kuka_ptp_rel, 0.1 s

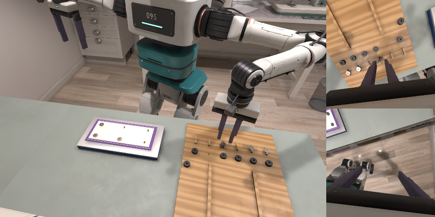R joints 118 79 -88 128 -66 110 -127, 299 -329 230, 0 0 -100, 0 -100 0, 128. L joints 107 100 -111 130 -95 89 40, 285 414 56, 0 0 -100, 16 -99 0, 28. Torso joints 318. Base. Camera 766 479 587, -61 -42 -67, -57 82 0

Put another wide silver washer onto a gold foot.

L: PTP_REL {A1 -0.32, A2 -0.03, A3 -0.28, A4 -0.08, A5 -0.33, A6 -0.49, A7 -0.02}
